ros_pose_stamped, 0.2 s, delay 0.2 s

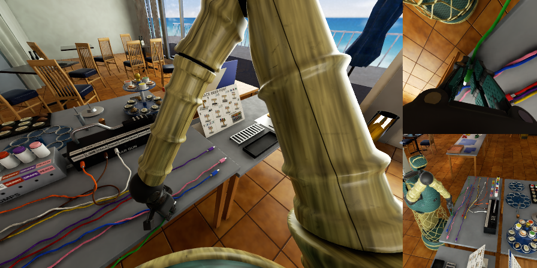R 412 49 848, 13 -10 -99, 66 75 1, 14. Base. Camera 134 -19 1427, 76 -18 -62, -22 -97 0
pose: {position: {x: 0.4117, y: 0.0493, z: 0.8476}, orientation: {x: 0.350, y: 0.933, z: -0.026, w: 0.078}}
gripper: {position: 0.0143}
base: {forward: 0.0000, left: 0.0000, turn_left: 0.000}

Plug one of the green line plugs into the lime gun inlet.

pose: {position: {x: 0.4152, y: 0.0534, z: 0.8659}, orientation: {x: 0.348, y: 0.934, z: -0.026, w: 0.078}}
gripper: {position: 0.0000}
base: {forward: 0.0001, left: 0.0000, turn_left: 0.000}
